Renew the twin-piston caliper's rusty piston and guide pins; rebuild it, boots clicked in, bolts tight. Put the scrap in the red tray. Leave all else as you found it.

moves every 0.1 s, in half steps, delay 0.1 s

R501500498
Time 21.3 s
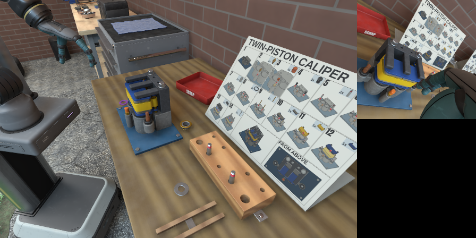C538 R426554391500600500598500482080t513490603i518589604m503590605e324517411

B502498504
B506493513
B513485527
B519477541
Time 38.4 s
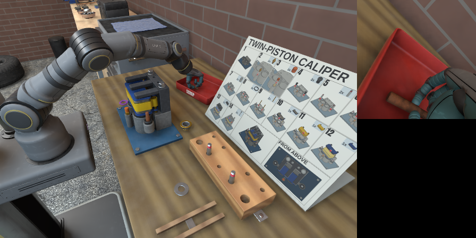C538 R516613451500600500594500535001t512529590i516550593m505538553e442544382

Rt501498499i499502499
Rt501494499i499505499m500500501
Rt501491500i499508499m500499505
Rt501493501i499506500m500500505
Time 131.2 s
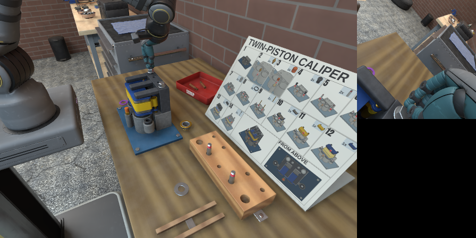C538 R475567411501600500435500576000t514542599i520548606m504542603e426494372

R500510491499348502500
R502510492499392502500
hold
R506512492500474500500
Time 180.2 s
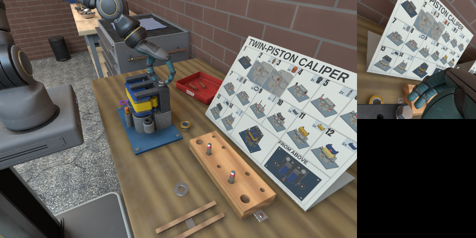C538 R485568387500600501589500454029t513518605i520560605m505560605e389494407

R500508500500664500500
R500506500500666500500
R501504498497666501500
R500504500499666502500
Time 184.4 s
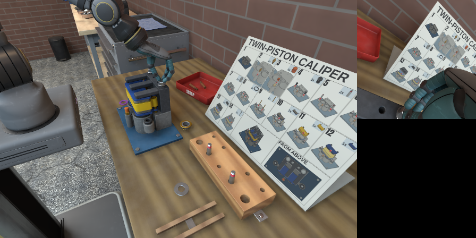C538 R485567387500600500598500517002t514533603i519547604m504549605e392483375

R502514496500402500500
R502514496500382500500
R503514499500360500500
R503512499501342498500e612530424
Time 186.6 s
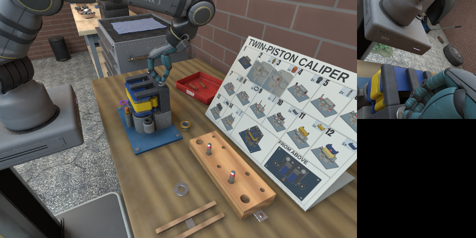C538 R485567387500600500407500537009t514531602i520553604m505553605e437505359

Rt499483503i500509501m501507501
Rt499482503i500503500m500503500
Rt498481503
Rt498480502i500499500
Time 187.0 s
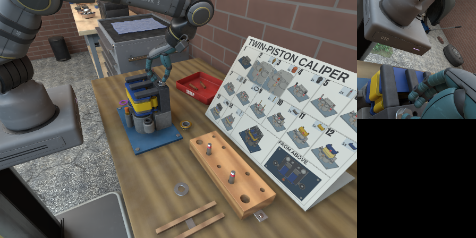C538 R485568387500600500407500538030t513518605i520561605m505560605e437505359

Rt500496500
Rt501505500
Rt501508500
hold
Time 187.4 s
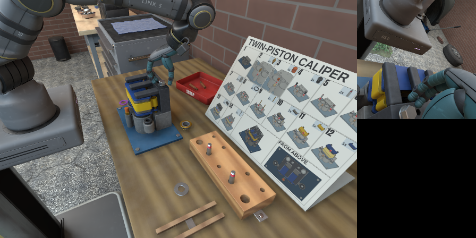C538 R485569387500600500407500538032t513515605i520560605m505561605e438505359

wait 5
R499502502
hold
hold
R500500500
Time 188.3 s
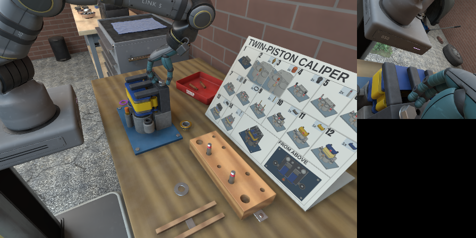C538 R485569387500600500407500538029t513518605i520560605m505561605e438505359

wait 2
R500500500500542500500
R500500500500586500500
R501500498500624500500
R501498498500642500500
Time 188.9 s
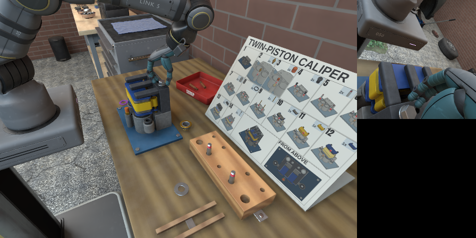C538 R485569387500600500418500558029t513518605i520560605m505561605e434502356

R501498498500646500500
R500498500502648501500
R501500498502648501500
R501500498502648501500
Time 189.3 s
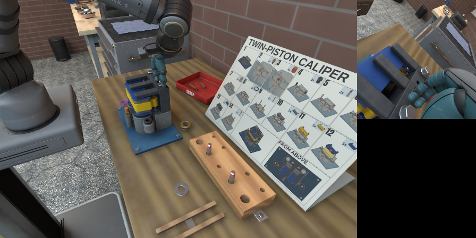C538 R485569387500600500480500598029t513518605i520560605m505561605e419491356

R502500496500650500500
R501500498500650500500
R501500498500648500500
R501502498500646500500
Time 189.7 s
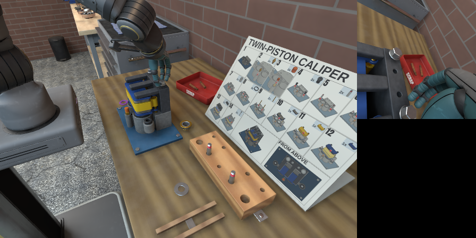C538 R485569387499600500555500584029t513518605i520560605m505561605e403484366

R502500496500634500500
R503498499501622498500e441496557
R504496500502604496500
R504498502502572496500
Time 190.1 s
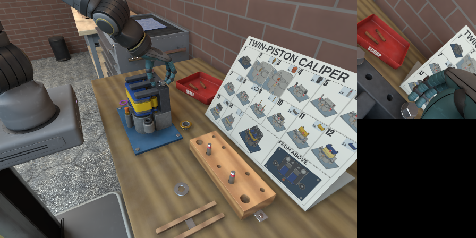C538 R485569387499600500596501529029t513518605i520560605m505561605e393483374

R504500502501542498500
hold
hold
hold
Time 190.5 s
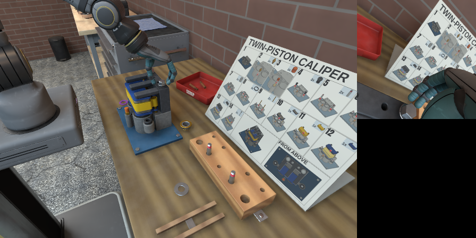C538 R485569387500600500600500505029t513518605i520560605m505561605e391483378

hold
hold
Rt500503500i500497500m500496500
Rt500505500i500495500m500495500
Rm500495500
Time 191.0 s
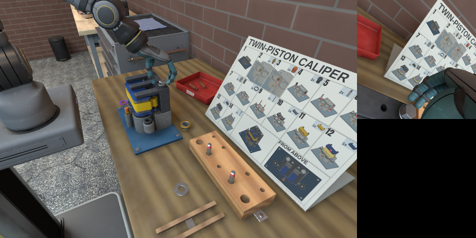C538 R485569387500600500600500505025t513520605i520558605m505558605e391483378

Rt500505500i500495500m500495500
Rt500505500i500495500m500495500
Rt500505500i500495500m500495500
Rt500505500i500495500m500495500
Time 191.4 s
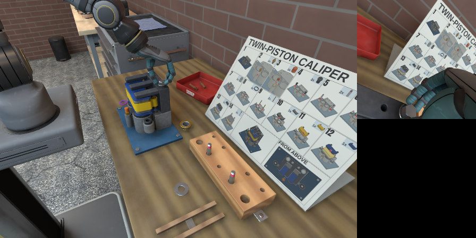C538 R485569387500600500600500505014t513526605i520553605m505553606e391483378

Rt500505500i500499500m500499500
Rt500505498i499498499m500497498
Rt501512496i499495498m500494497
Rt501517493i498491496m500491495
Ri499491497m500490496
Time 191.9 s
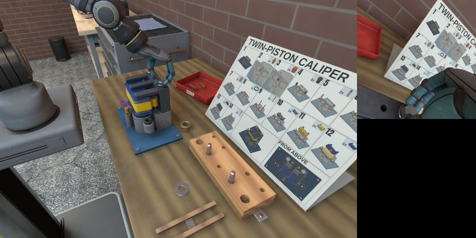C538 R485569387500600500600500505012t513528605i520552605m505552606e391483378

R500500500500494500500t501517494
R500500500500470500500m499489496
R500500500500442500500
R500502500500416500500m499489495
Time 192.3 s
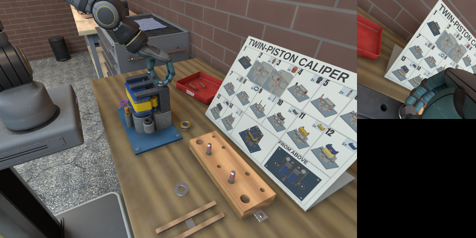C538 R485569387500600500599500511010t513528604i521550605m505553606e392483376

R501502498500394500500
R503502499500380500500
R503502499501402498500
R503502499501436498500
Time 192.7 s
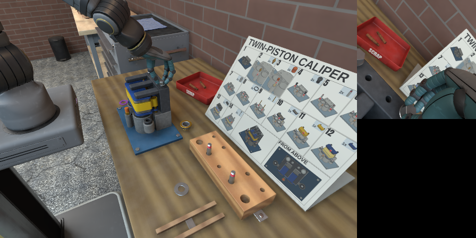C538 R485569387499600500581501559010t513529604i521550605m505553606e399484368

hold
hold
hold
hold
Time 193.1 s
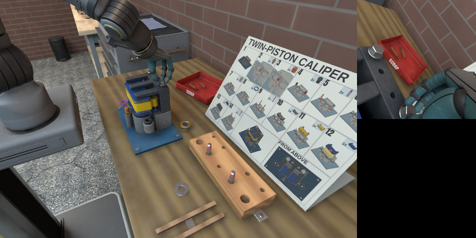C538 R485569387500600500568499574010t513529604i521550605m505552606e402484367

Rt502513495i498494498m500491496
Rt501505499i499498500m500496499
Rt500499500i500501500m500501500
Rt500499500i500501500
Rt500498500i500502500m500503500
Rt500498500i500502500m500503500
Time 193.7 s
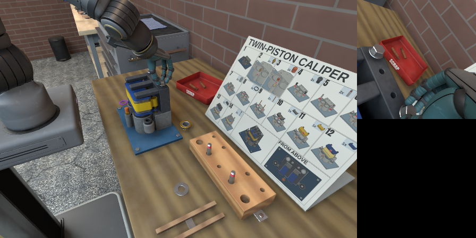C538 R485569387500600500567500574013t513527605i521551605m505553606e402484367

Rt500495500i500505500m500505500
Rt500489500i500512500m500510500
Rt500486500i500514500m500512500
hold
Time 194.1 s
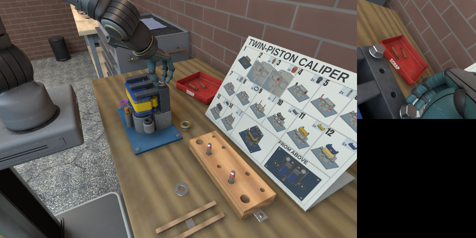C538 R485569387500600500567500574027t513520605i521559605m505561606e402484367

hold
hold
hold
hold
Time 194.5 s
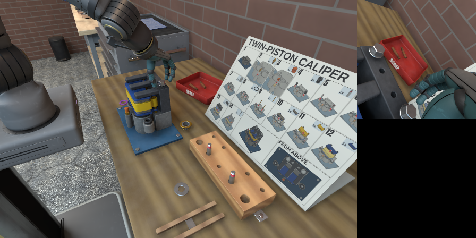C538 R485569387500600500567500574044t513511605i521567605m505568606e402484367

hold
R500500500500512500500
R500500500502526501500
R500498500513532509500
R503498499528530519500
R505498496543528530500
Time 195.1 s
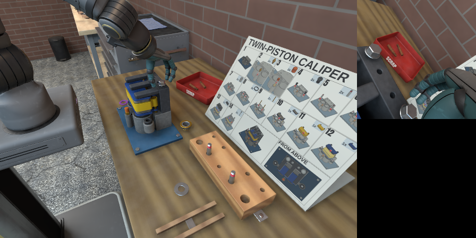C538 R485569387499600503575499566044t513511605i521567605m505568606e401484367

R505500494554526535500
R504502493558526540500
R503502495561526539500
R502508501559524538500
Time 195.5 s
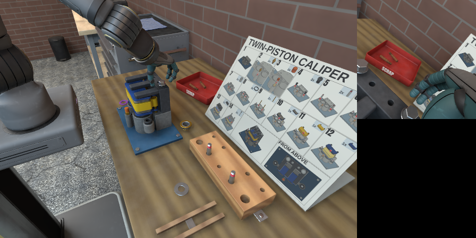C538 R485569387483594530584498554044t513511605i521567605m505568606e407486362

R499514506554522535500
R493526517539516525500
R490536524524510515500
R484542530
